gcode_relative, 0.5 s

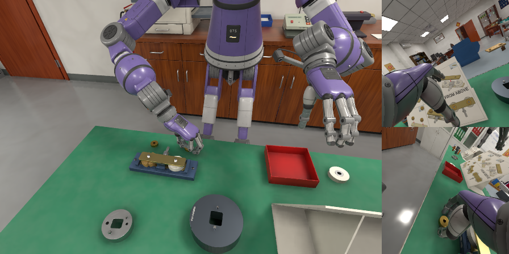R 431 -103 16, 0 0 -100, 22 98 0, 36, tips 15 21 124, 24 73 125, 6 72 125, -10 40 66. L 531 217 227, 43 2 -90, -88 -22 -42, 96, tips 15 12 123, 21 -106 124, 4 -106 125, -13 -107 122. Base. Camera 912 40 534, -74 -20 -65, -22 97 -5

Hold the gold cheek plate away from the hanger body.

T1 G91 G1 X2.6 Y-1.8 Z57.0 A0.0 B0.0 C0.0 S36.4
